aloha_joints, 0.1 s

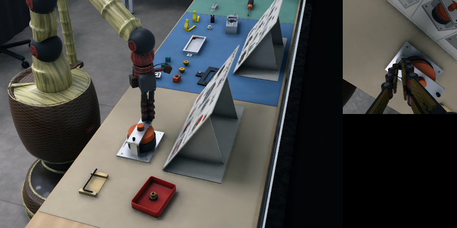R joints 13 12 23 83 1 62 115, 613 -127 91, 0 1 -100, 79 -61 -1, 7. Torso joints 22. Base. Camera 1268 -1045 933, -41 68 -60, 86 51 -2
[0.219, 0.206, 0.406, 1.446, 0.009, 1.084, 2.005, 0.05, 0.022, 0.000, 0.000, 0.000]

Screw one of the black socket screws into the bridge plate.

[0.221, 0.206, 0.406, 1.446, 0.010, 1.082, 2.558, 0.06, 0.022, 0.000, 0.000, 0.000]
